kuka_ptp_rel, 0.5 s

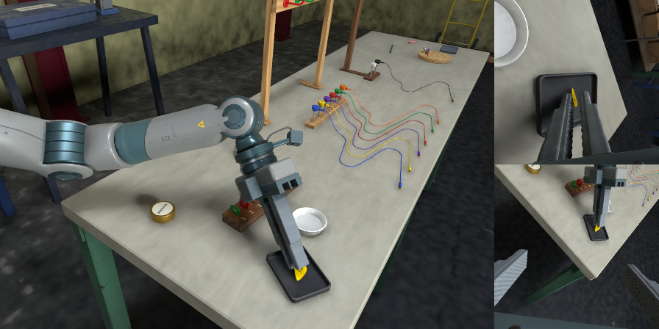R joints 51 40 -37 136 -114 82 -9, 543 -83 214, 43 62 -66, 90 -24 37, 128. L joints 47 25 -30 77 -109 80 46, 757 142 28, 25 -63 -74, 27 -69 68, 10. Torso joints 721. Camera 560 -230 499, 22 80 -56, 97 -24 4

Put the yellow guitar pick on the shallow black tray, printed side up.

L: PTP_REL {A1 -0.31, A2 0.66, A3 0.28, A4 0.38, A5 0.44, A6 0.16, A7 -0.26}
